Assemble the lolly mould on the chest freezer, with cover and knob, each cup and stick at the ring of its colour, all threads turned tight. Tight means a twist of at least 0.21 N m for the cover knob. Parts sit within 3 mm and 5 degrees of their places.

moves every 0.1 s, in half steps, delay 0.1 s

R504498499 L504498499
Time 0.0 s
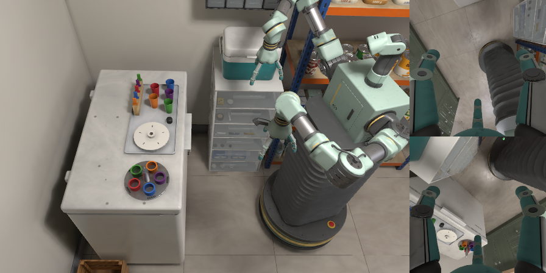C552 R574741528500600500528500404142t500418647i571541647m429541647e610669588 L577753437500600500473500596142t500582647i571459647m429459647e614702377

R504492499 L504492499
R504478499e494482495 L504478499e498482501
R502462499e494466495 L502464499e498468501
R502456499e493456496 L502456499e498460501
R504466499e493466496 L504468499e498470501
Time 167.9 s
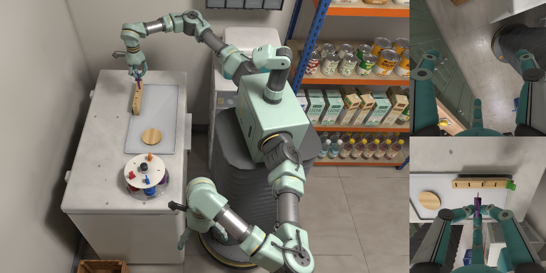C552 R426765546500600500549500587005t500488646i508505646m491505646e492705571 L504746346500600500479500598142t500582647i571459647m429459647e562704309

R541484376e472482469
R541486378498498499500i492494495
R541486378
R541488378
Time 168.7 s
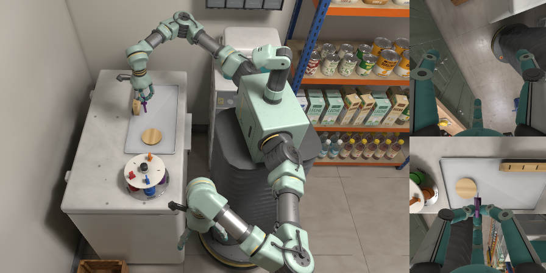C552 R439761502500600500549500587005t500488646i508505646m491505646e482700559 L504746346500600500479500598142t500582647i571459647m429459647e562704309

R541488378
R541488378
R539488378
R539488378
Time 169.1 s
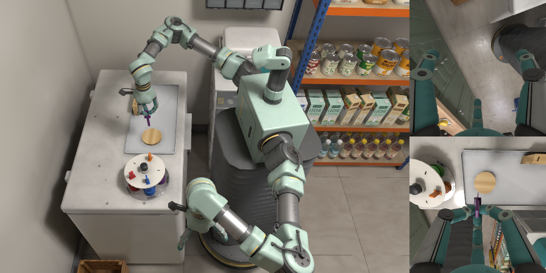C552 R446759480500600500548500588005t500488646i508505646m491505646e473698545 L504746345500600500479500598142t500582647i571459647m429459647e562704309

R542490379t500507497i492493495
R542492379
R542494379
R539500378
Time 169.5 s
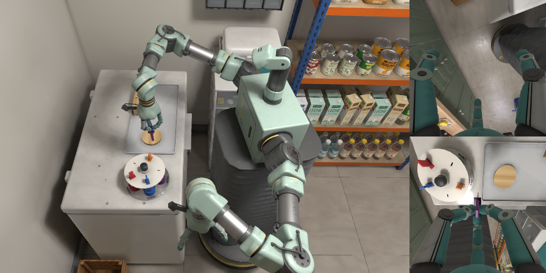C552 R453757457500600501548499588005t500488646i509505646m491505646e467697526 L504746345500600500479500598142t500582647i571459647m429459647e562704309

R539508382
R534520401
R526530424
R517534458
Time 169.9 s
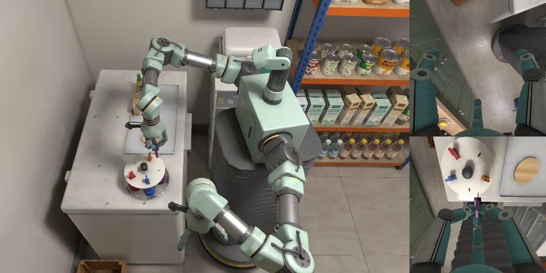C552 R459759436500600501548499588005t500488646i509505646m491505646e464697506 L504746345500600500479500598142t500582647i571459647m429459647e562704309

R508532485
R502518501
hold
hold
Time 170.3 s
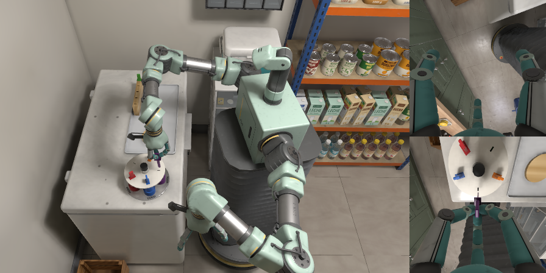C552 R461765430500600500548500588005t500488646i509505646m491505646e463701501 L504746345500600500479500598142t500582647i571459647m429459647e562704309

R502498501
hold
hold
hold
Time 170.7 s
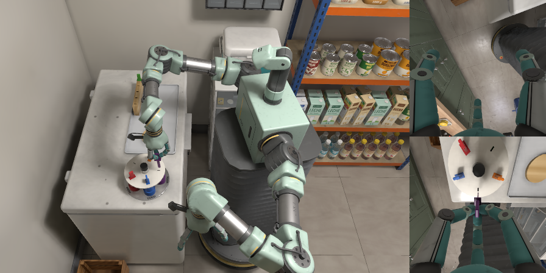C552 R461765430500600500548500588005t500488646i509505646m491505646e463701501 L504746345500600500479500598142t500582647i571459647m429459647e562704309

R502498506
R500498508
hold
hold
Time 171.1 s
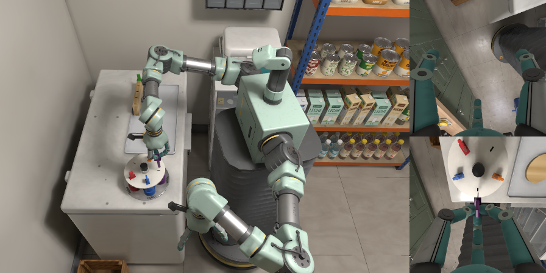C552 R461765431500600500548500588005t500488646i509505646m491505646e463701501 L504746345500600500479500598142t500582647i571459647m429459647e562704309

hold
R499502502499502502500t500508496i493493495
R497508503497504503500
R497512505497506503500
R499512504
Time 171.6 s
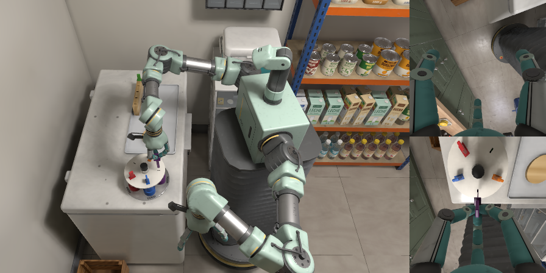C552 R460766431499600499549501587005t500488646i509504646m491505646e462702501 L504746345500600500479500598142t500582647i571459647m429459647e562704309

R499508504
R501506502
hold
R502500501
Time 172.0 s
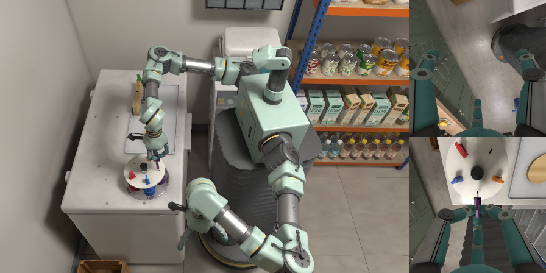C552 R460768431499600499550502586005t500488646i509504646m491505646e462703502 L504746345500600500479500598142t500582647i571459647m429459647e562704309

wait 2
R502502501
R502504501
R502508501
R502510501
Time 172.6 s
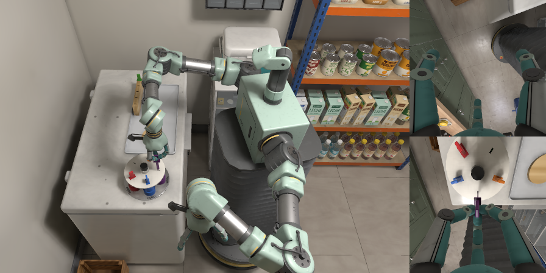C552 R460769431499600499550502586005t500488646i509504646m491505646e462704502 L504746345500600500479500598142t500582647i571459647m429459647e562704309

R503512503
R503512503
R503508503
hold
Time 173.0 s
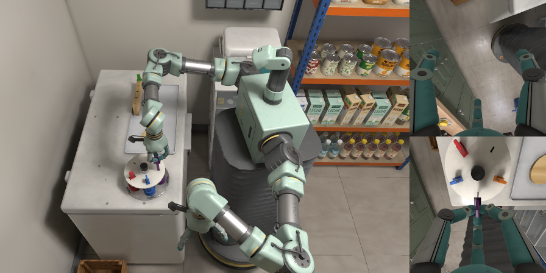C552 R460771431499600499550502586005t500488646i509504646m491505646e462706502 L504746345500600500479500598142t500582647i571459647m429459647e562704309

Rm506496497
hold
hold
R501512502
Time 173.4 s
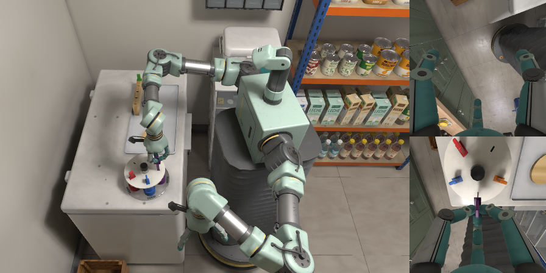C552 R460772431499600499550502586005t500488646i509504646m491505646e462706502 L504746345500600500479500598142t500582647i571459647m429459647e562704309

R501528502
R501546504
R501552504
R501552504
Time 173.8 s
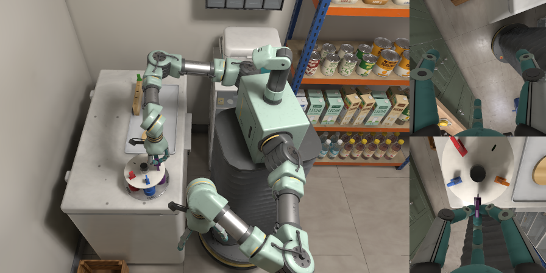C552 R460776430498600499550502586005t500488646i509504646m491505646e461709501 L504746345500600500479500598142t500582647i571459647m429459647e562704309

R501546502
R502536501
R502524501
hold
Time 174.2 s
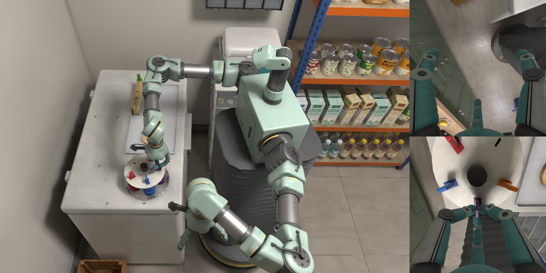C552 R460785431499600499550502586005t500488646i509504646m491505646e460715501 L504746345500600500479500598142t500582647i571459647m429459647e562704309

R501502504
hold
hold
Rt500504498i496496498m503498498
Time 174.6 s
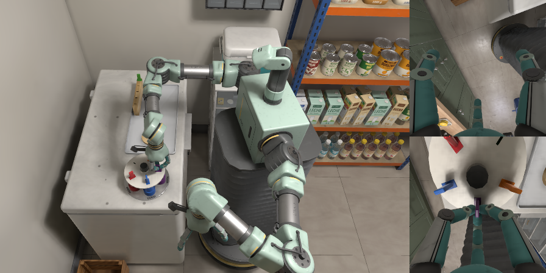C552 R460787431499600499550502586005t500488646i509504646m491505646e460716501 L504746345500600500479500598142t500582647i571459647m429459647e562704309

R502500501t500499500i499500500m501500500
R502498501t500498500i501501500m499501500
R502496501t500497500i502501500m497501500
R501486502t500497500i504502500m496502500
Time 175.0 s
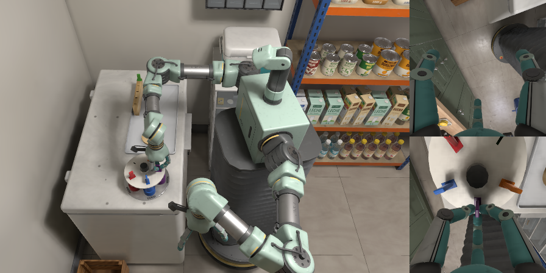C552 R460787431499600499550502586008t500487646i510506647m490506646e460716501 L504746345500600500479500598142t500582647i571459647m429459647e562704309

R501474504t500493500i509505500m493504500
R500450506t500491500i510506499m491506500
R499432517i508505500
R491420546
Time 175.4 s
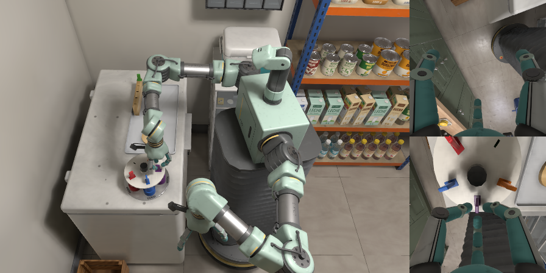C552 R460782431498600499550502586026t500478646i518510646m482510646e461713501 L504746345500600500479500598142t500582647i571459647m429459647e562704309

R482424580
R471440608
R467462624
R465484631
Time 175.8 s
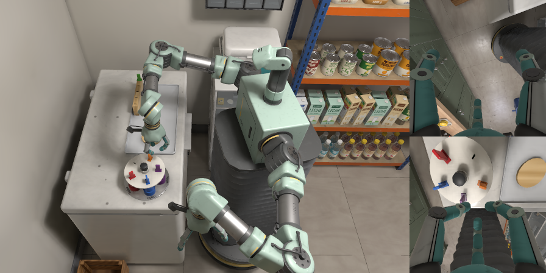C552 R456770445498600498550502586032t500476646i521512647m480512646e462705513 L504746345500600500479500598142t500582647i571459647m429459647e562704309

R466496633
R465504631502498499500
R467506630
R467510630
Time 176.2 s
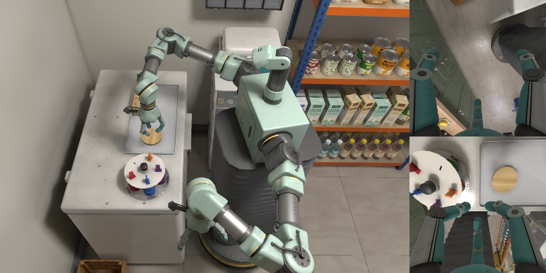C552 R450769468499600498550502587032t500476646i521512647m479512646e468703535 L504746345500600500479500598142t500582647i571459647m429459647e562704309

R465510631
R465512631
R465512631
R465512631
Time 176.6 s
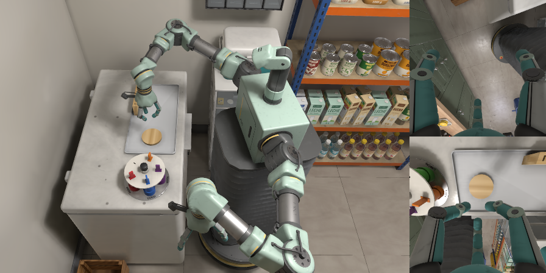C552 R443771491499600499550502587032t500476646i521512647m479512646e476705552 L504746345500600500479500598142t500582647i571459647m429459647e562704309

R465510631502500499500
R465510631
R467510630
R467512630
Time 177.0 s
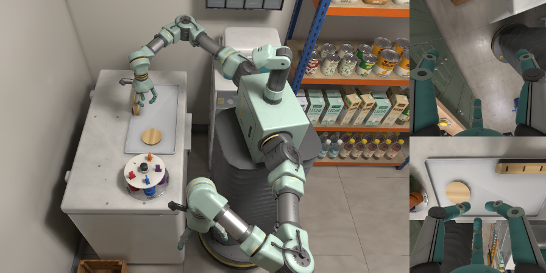C552 R437774514499600499550501587032t500476646i521512647m479512646e485708565 L504746346500600500479500598142t500582647i571459647m429459647e562704309

R467512630
R465512629502498499500
R467510628
R467510628
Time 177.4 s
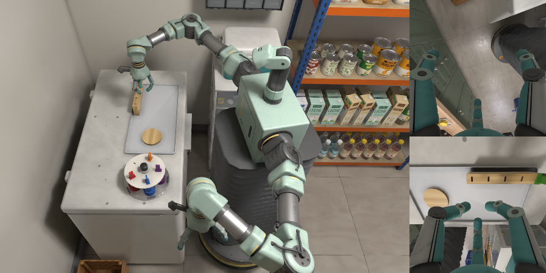C552 R431776538500600499549501587032t500476646i521512647m479512646e492710572 L504746346500600500479500598142t500582647i571459647m429459647e562704309

R467510628
R467512628
R466510627
R470508613
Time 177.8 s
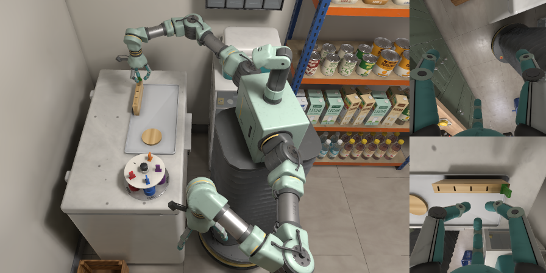C552 R425779561500600499549501587032t500476646i521512647m479512646e494712574 L504746346500600500479500598142t500582647i571459647m429459647e562704309

R475508593
R488514558
R495520526
R501516504
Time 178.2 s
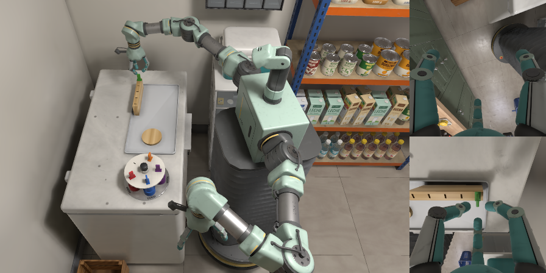C552 R420781576500600499549500587032t500476646i521512647m479512646e491714572 L504746346500600500479500598142t500582647i571459647m429459647e562704309

hold
hold
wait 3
R503496497
R503496495
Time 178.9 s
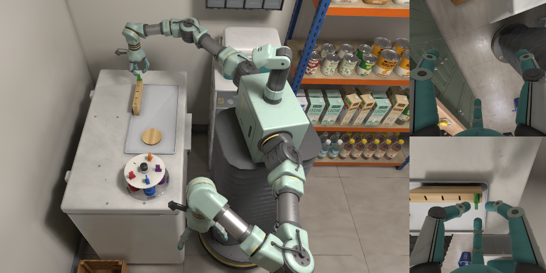C552 R420783577500600500549500587032t500476646i521512647m479512646e491715571 L504746346500600500479500598142t500582647i571459647m429459647e562704309

hold
R503496497
hold
hold
R504506499500506500500t500501501i498499500m501499501
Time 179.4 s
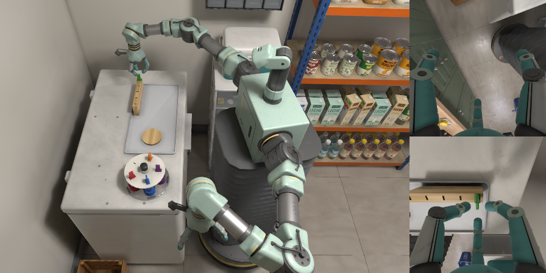C552 R420783576500600500549500587032t500476646i521512647m479512646e491715572 L504746346500600500479500598142t500582647i571459647m429459647e562704309

R505516496500510500500t500504500i496498500m503498500
R505524496500512500500i496497500m504498500
R505524496500508500500t500505500i495497500m504497500
R504520499t500504500i495497500m504498500
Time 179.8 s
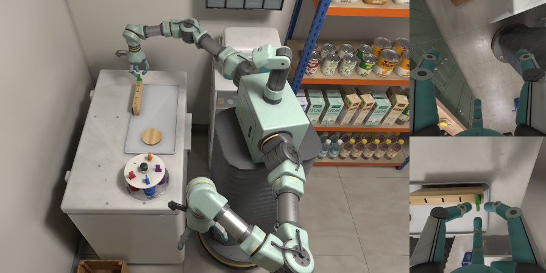C552 R420786576500600500553500585026t500479646i518510647m482511646e491716572 L504746346500600500479500598142t500582647i571459647m429459647e562704309

R504514499t500504500i495498500m504498500
R502508499t500505500i495497500m504497500
R504504499t500505500i495497500m504497500
Rt500505500i495497500m504497500
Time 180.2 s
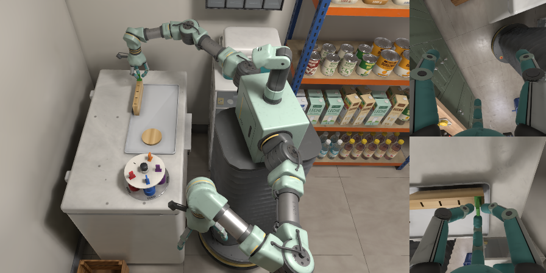C552 R421789576500600500554500584015t500484646i513507647m486508647e491718572 L504746346500600500479500598142t500582647i571459647m429459647e562704309

Rt500505500i495497500m505498500
R502498499t500499500i499499499m505498500
Rt500499500m505497500
Rt500505498i493496496m505497497
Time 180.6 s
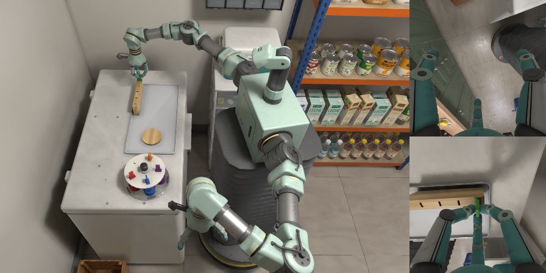C552 R421790576500600500554500584007t500488647i510506648m490506647e491718572 L504746346500600500479500598142t500582647i571459647m429459647e562704309

Rt500510496i488493494m508495495
Rt500510495i488493494m507496494
R504486499t500509496
R504468499t500508496e496478495
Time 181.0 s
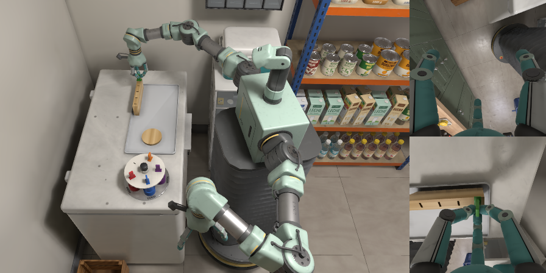C552 R421790576500600500554500584004t500489647i508505647m492504646e490718572 L504746346500600500479500598142t500582647i571459647m429459647e562704309

R504440499e499468496
R504414499i491492494
R504404478
R509414445
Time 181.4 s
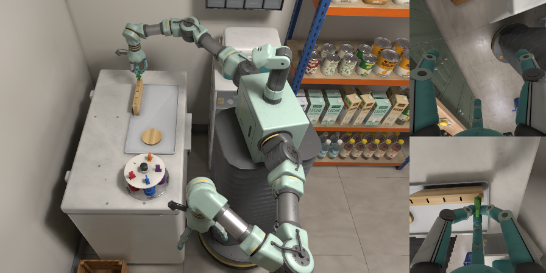C552 R421782576500600500554500584004t500489646i508506647m492504646e491714572 L504746346500600500479500598142t500582647i571459647m429459647e562704309

R512438407500502500500
R515460381500504500500
R516476368500508500500
R515484364499512498500i492491495
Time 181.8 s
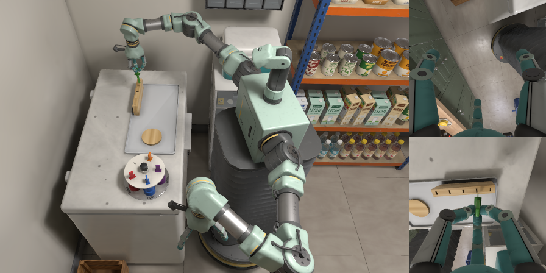C552 R422770562499600500555500583004t500489646i508506646m492504646e492708572 L504746346500600500479500598142t500582647i571459647m429459647e562704309

R515488366499516498500
R515490366499518498500
R517490366498518501500
R517490366498520501500
